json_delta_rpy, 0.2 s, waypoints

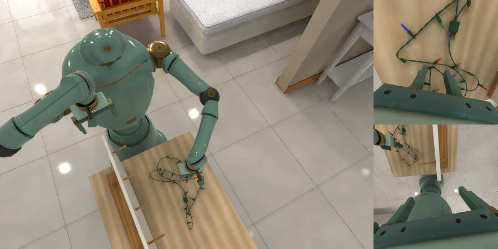R 316 -146 444, 0 0 -100, 0 -100 0, 110. L 560 74 43, -7 -19 -98, -37 -91 21, 40. Camera 846 -149 1220, -39 29 -88, 57 82 2

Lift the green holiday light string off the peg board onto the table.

{"right": {"position": {"x": 0.0, "y": -0.1, "z": 0.0}}, "left": {"position": {"x": 2.1, "y": 4.8, "z": 39.4}, "rotation": {"roll": 0.0, "pitch": 0.2, "yaw": -0.1}, "grip": 0.66}}
